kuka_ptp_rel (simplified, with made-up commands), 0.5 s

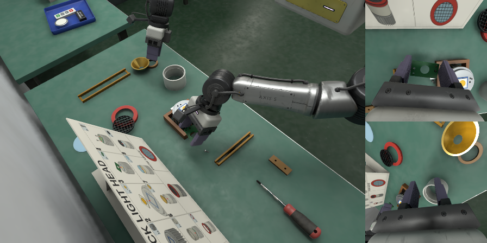R joints 84 56 -88 108 68 -70 -75, 573 -280 947, 42 7 -90, -68 -63 -37, 36. L joints 83 19 -91 78 60 -65 -127, 680 47 915, 50 -11 -86, -22 -98 0, 62. Torso joints 282. Base. Camera 917 358 1537, -32 -47 -82, -76 64 -7

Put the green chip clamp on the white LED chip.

L: PTP_REL {A1 1.66, A2 -7.82, A3 0.30, A4 5.55, A5 -4.07, A6 -11.75, A7 19.17}
L: GRIP(57.9)
